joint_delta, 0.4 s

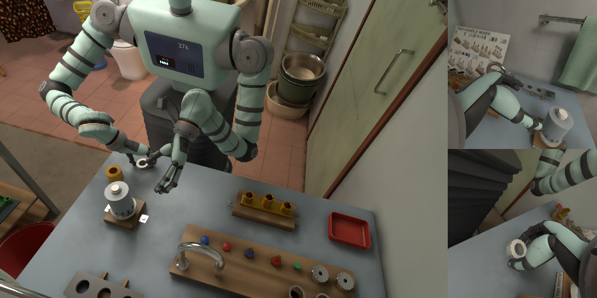R joints 51 35 -49 112 103 -89 -12, 372 -11 14, -1 1 -100, -31 95 1, 38, tips 12 13 105, 18 64 105, 3 63 105. L joints 30 14 -18 141 32 -120 131, 492 120 180, 56 -56 -61, -71 -70 -1, 79, tips 13 6 104, 18 -84 105, 3 -85 105. Torso joints 182. Base. Camera 788 353 689, -65 -15 -75, -32 94 9

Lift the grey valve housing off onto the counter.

R500500500499499500499515t501493500i500508500m500509500 L487527446462462612478500t500500500i500500500m500500500 B500500500
